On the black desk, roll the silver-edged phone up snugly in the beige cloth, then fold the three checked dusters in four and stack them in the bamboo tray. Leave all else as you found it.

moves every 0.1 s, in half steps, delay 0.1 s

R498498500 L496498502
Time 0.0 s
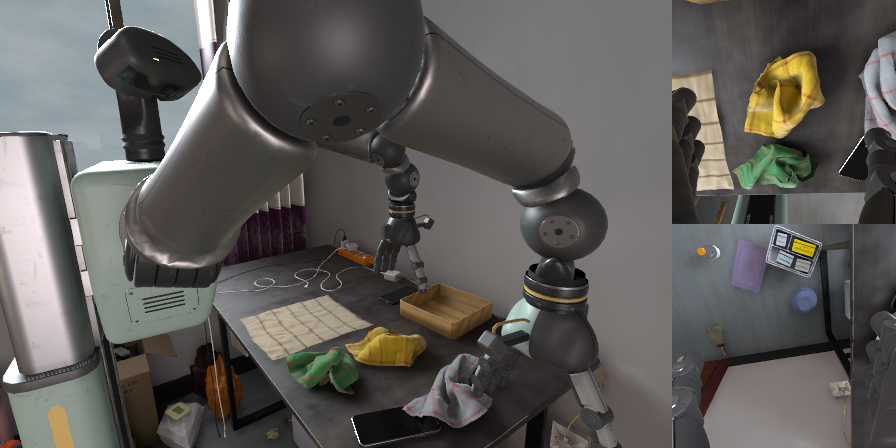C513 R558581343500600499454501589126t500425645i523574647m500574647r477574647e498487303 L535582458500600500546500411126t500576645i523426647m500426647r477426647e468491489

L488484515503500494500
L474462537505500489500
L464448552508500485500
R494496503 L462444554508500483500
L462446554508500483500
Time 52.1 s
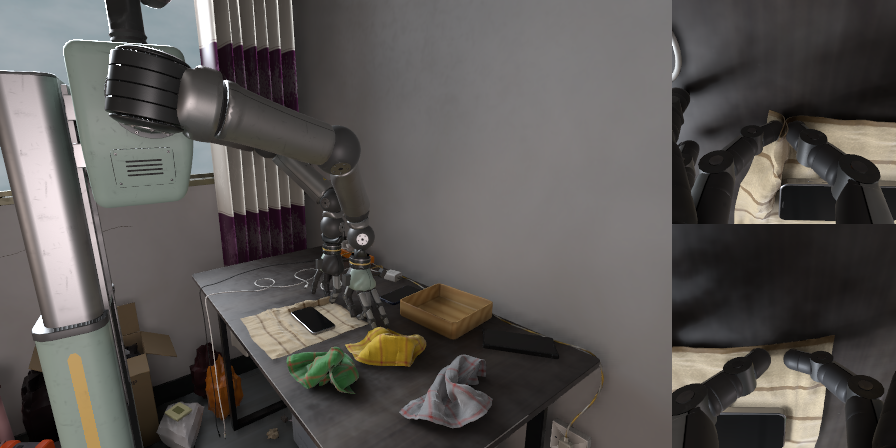C513 R511626494494600494561499421008t500481642i523594637m500507642r477593637e498506443 L489626526493600495550499414000t500510647i523422645m500493648r477422645e444502550

R496504498t500496502m500506503
R496506500t500500501i500502498m500496499r500503497
R494506501t500505499i500494505m500487496r500499501
R494504501t500508498i500494505m500483493r500495504
R494504501t500508498i500494505m500485494r500494505
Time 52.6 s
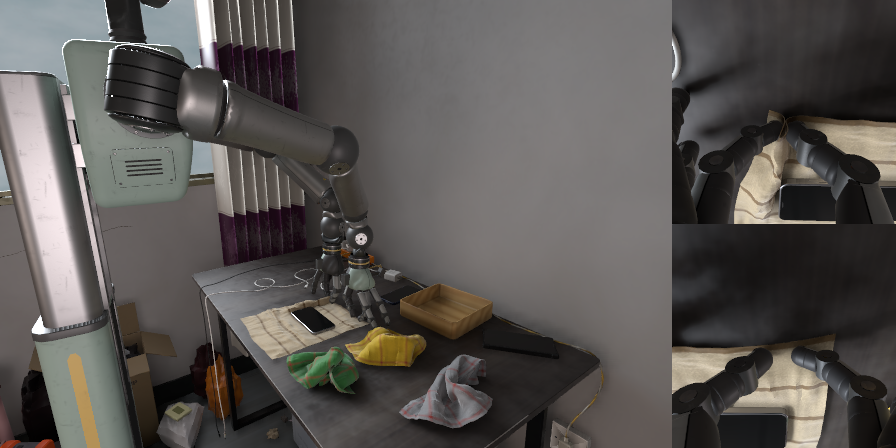C513 R510626495494600494561499421007t500484642i523599632m500508643r477598633e497507444 L489626526493600495550499414000t500510646i523422645m500493648r477422645e444502550

Rt500507498i500494505r500493505
R498498498500500500500t500506499i500493505m500494499r500494504 L498498498
Rt500506499i500493504r500495503
Rt500507498i500495503m500494498r500494503
Rt500508498i500494503m500492497r500494504
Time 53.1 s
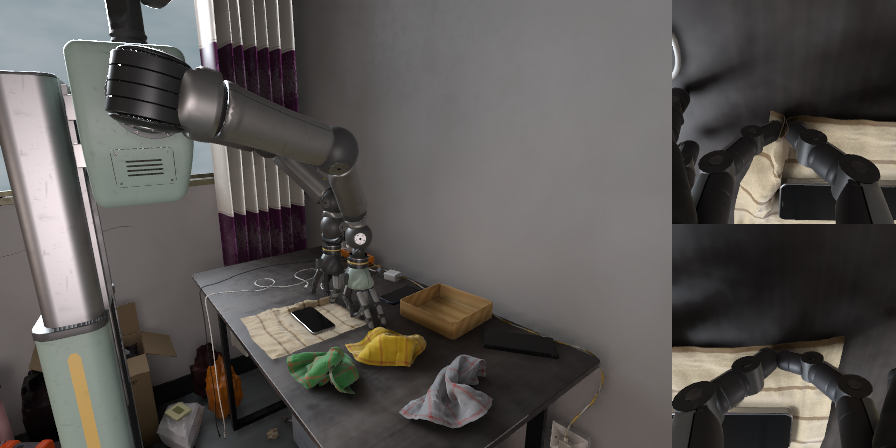C513 R510626495494600494561499421000t500487642i523588640m500501642r477589639e497506444 L489626526493600495550499414000t500510646i523422645m500493648r477422645e444502550

Ri500493504r500493504 Lt500482492
Rr500494503
Rt500508497i500494503m500491496r500497501
Rt500498502i500520486m500506504r500520486
Rt500501502m500503504
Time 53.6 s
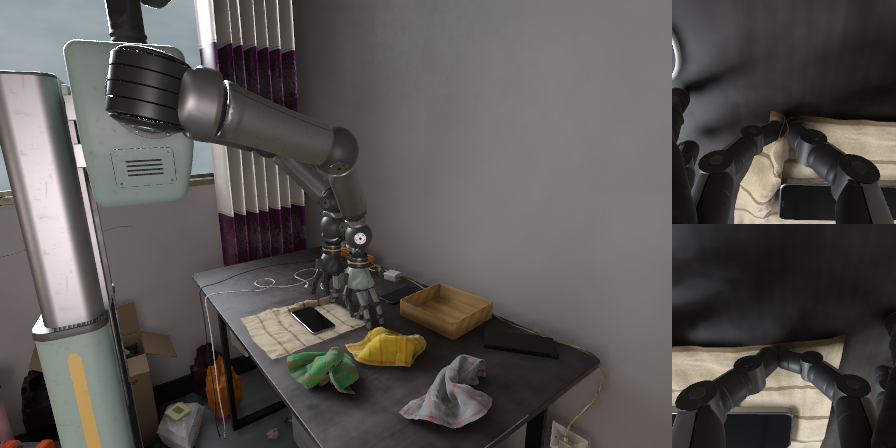C513 R510626495494600494561499421000t500488643i523581644m500501642r477582643e497506444 L489626526493600495550499414000t500510647i523422645m500493648r477422645e444502550

hold
Rt500498501m500508501
R498496496t500494501m500510501
R500490496t500499501m500504501r500501499
R500488498t500497501m500504501
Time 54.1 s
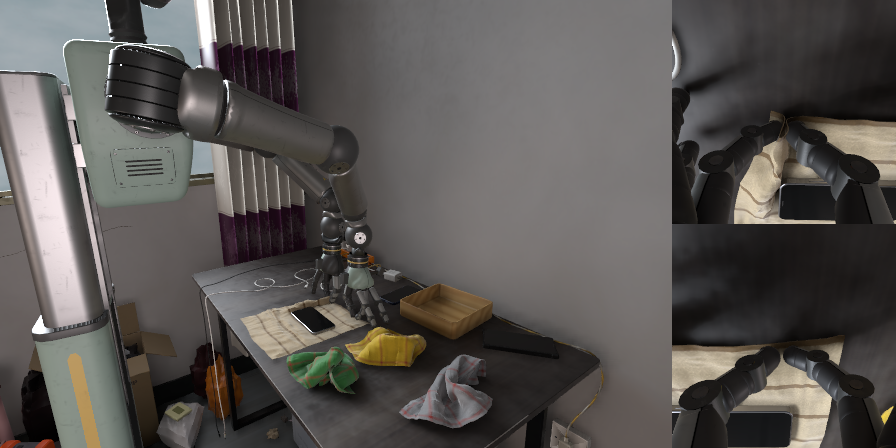C513 R510625495494600494561499421008t500486645i523602629m500511646r477602630e498506443 L489626526493600495550499414000t500510647i523422645m500493648r477422645e444502550

R498492496t500496500m500505500
R498494496502500498500t500493500m500509500
R500496496504500496500t500490500m500511500
R500498496505498494500t500488500m500512500e508504487
R498498496505498494500t500488500m500512500
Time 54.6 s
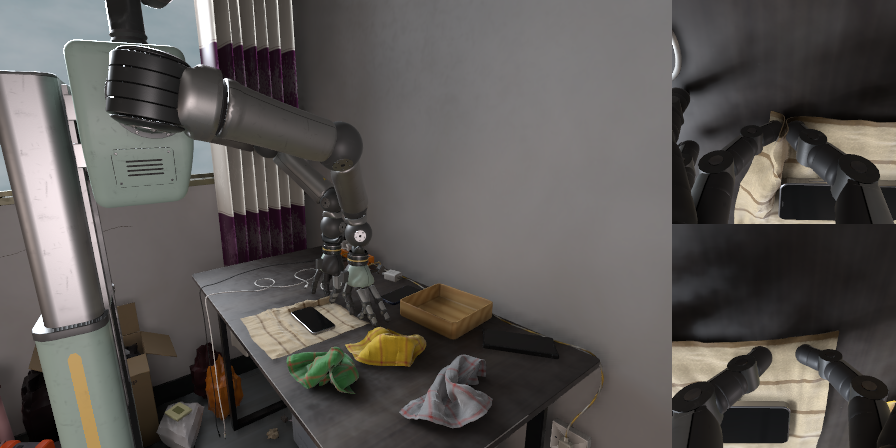C513 R510624495496600496561499421024t500478645i523602629m500520647r477602629e500504441 L489626526493600495550499414000t500510647i523422645m500493648r477422645e444502550

R498500496505498494500t500487500m500512500
R500498498505498494500m500509500
hold
R498500498500500498500
R498502498
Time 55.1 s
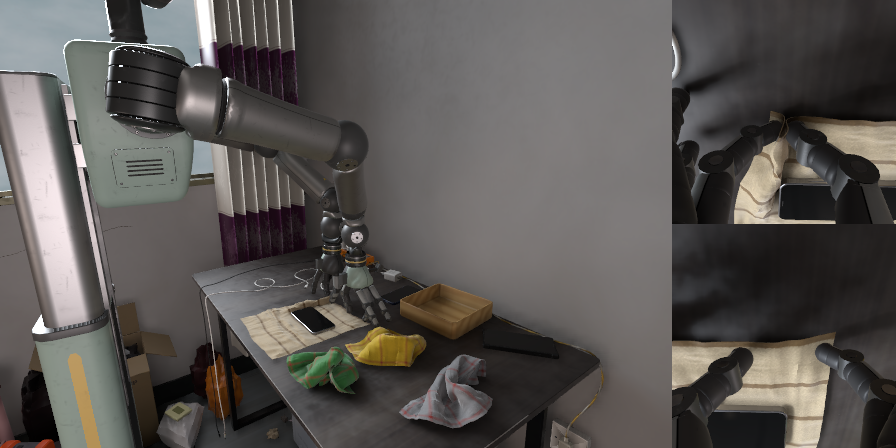C513 R510624494500600499562499422051t500465645i523602629m500534647r477602629e502504439 L489626526493600495550499414000t500510647i523422645m500493648r477422645e444502550

hold
R498500498
R498502498
hold
R498502498
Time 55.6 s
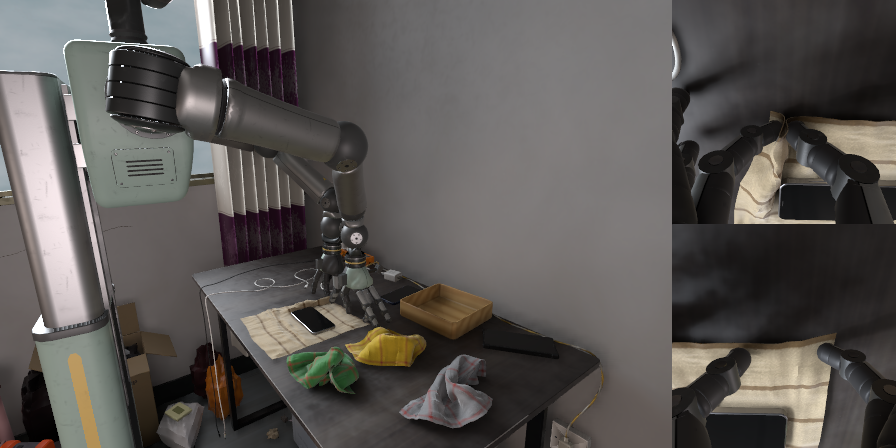C513 R510625494501600499562499422052t500464645i523602629m500534647r477602629e502505439 L489626526493600495550499414000t500510647i523422645m500493648r477422645e444502550

R498502500
R498504498
hold
Rm500501500
hold
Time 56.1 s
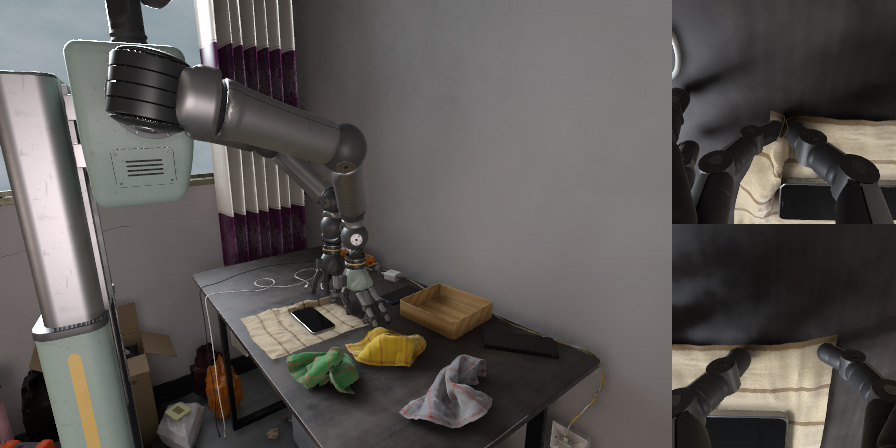C513 R510626494500600499562499422053t500464645i523602629m500534647r477602629e501505439 L489626526493600495550499414000t500510647i523422645m500493648r477422645e444502550

Rt500499499
hold
R500502498m500501499
R498504498
R498504498
hold
R498506498t500499501m500501501
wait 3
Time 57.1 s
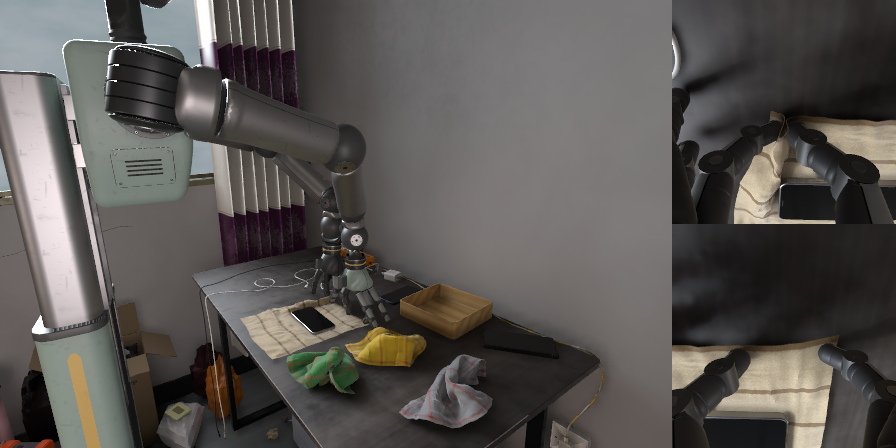C513 R510626494500600499562499422053t500464645i523602629m500535646r477602629e501506439 L489626526493600495550499414000t500510647i523422645m500493648r477422645e444502550

Rt500498501
Rm500501501
hold
Rt500498501
Rt500500501m500500501
Rt500503500m500496500
R500506498t500507499i500495504m500489498r500496504
Rt500510498i500494505m500485497r500494505
R498504496i500494505m500489498r500494505
R501504494t500507500i500494505m500496500r500494505
R501504494t500498501i500505496m500509502r500505496
